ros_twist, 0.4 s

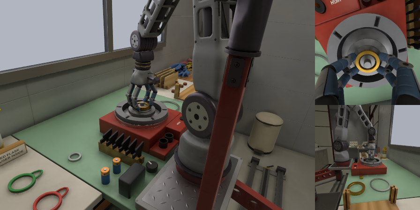R 615 -118 121, 0 0 -100, 26 97 0, 50, tips 19 -33 146, 18 34 146, -18 30 146, -18 -30 146. Base. Camera 182 518 486, 44 -79 -43, -85 -52 6

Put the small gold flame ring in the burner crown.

twist: {linear: {x: -0.006, y: -0.009, z: 0.056}, angular: {x: 0.00, y: 0.00, z: 0.00}}
gripper: {position: 0.076}
thumb: {thumb_x: 0.000, thumb_y: -0.035, thumb_z: 0.000}
index: {index_x: 0.000, index_y: 0.033, index_z: 0.000}
middle: {middle_x: 0.000, middle_y: 0.037, middle_z: 0.000}
ring: {ring_x: 0.000, ring_y: -0.040, ring_z: 0.000}
cmd_vel: {linear: {x: 0.000, y: 0.000}, angular: {z: 0.000}}
